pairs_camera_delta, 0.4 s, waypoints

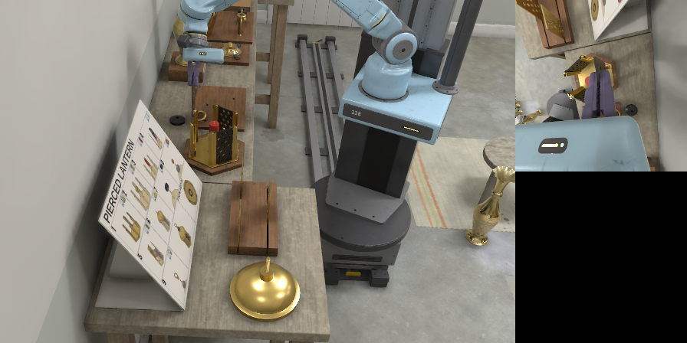R -171 -238 1437, -5 100 2, -100 -5 -3, 2. Base. Camera 986, 6 -77 -63

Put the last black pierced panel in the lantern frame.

position x=-7 y=+1 z=+14 rotation rx=+0.0 ry=+0.5 rz=+0.5 grip=-2 | base forward=+0 left=+0 turn_left=+0.0
